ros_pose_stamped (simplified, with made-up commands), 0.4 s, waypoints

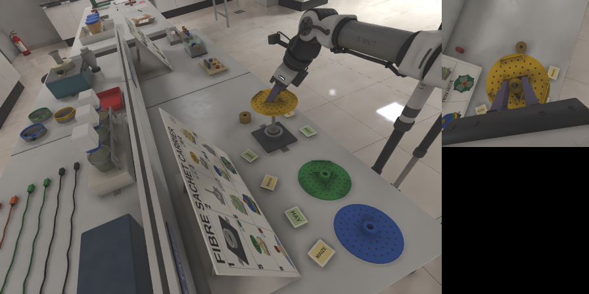R 639 -270 182, 23 -40 -89, -85 -52 1, 27. Base. Camera 955 234 563, -16 -70 -70, -92 37 -16
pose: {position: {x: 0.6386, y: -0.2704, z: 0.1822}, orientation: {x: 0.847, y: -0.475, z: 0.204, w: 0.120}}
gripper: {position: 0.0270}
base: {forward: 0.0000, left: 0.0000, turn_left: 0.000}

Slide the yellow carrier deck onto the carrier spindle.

pose: {position: {x: 0.6392, y: -0.2705, z: 0.1304}, orientation: {x: 0.847, y: -0.475, z: 0.203, w: 0.120}}
gripper: {position: 0.0000}
base: {forward: -0.0001, left: 0.0000, turn_left: 0.000}
